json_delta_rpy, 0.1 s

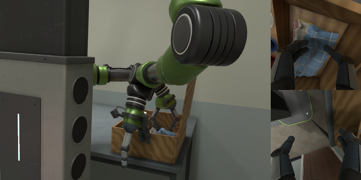R 132 -185 871, 22 -1 -97, 97 -12 22, 120, tips 0 -69 146, 12 68 147, -12 68 147. L 446 -200 854, 1 -2 -100, 21 -98 2, 40, tips 0 30 145, 12 -27 146, -12 -27 146. Base. Camera -561 -433 1200, 92 34 -18, 36 -93 5

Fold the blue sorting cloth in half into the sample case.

{"left": {"position": {"x": -0.3, "y": -0.2, "z": -1.3}, "grip": 0.33}}
